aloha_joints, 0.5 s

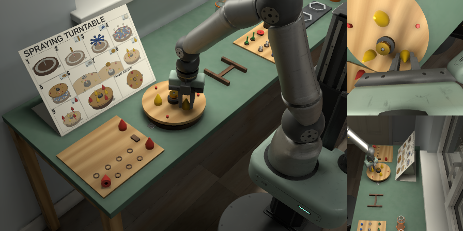R joints 41 15 -42 128 16 41 52, 114 -368 65, 0 0 -100, -56 83 0, 26. Torso joints 356. Camera 882 282 978, -53 -49 -69, -68 73 1
[0.717, 0.270, -0.727, 2.237, 0.275, 0.718, 0.908, 0.23, 0.356]

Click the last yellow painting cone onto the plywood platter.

[0.748, 0.316, -0.700, 2.249, 0.326, 0.675, 0.861, 0.00, 0.355]
